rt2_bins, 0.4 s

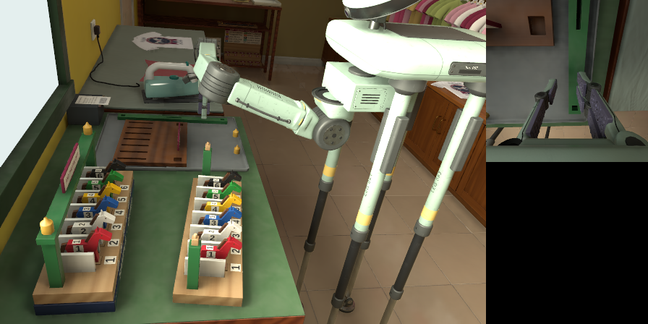R 550 -390 894, 0 0 -100, -10 -99 0, 35. Base. Camera 756 1028 1524, -23 -83 -50, -97 20 10

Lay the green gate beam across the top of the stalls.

0 127 117 123 128 128 129 181 128 128 128
